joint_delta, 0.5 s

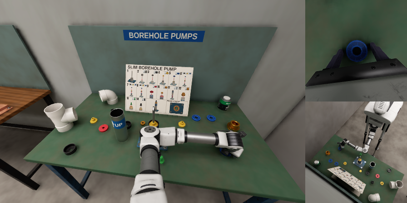R joints -14 72 93 107 132 74 -53, 678 -389 18, 37 -34 -86, -68 -73 -1, 82. Torso joints 688. Base. Head 5 36. Camera 257 8 648, 80 7 -59, 9 -100 0

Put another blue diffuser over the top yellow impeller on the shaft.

R501500500499500500500471 B500500500
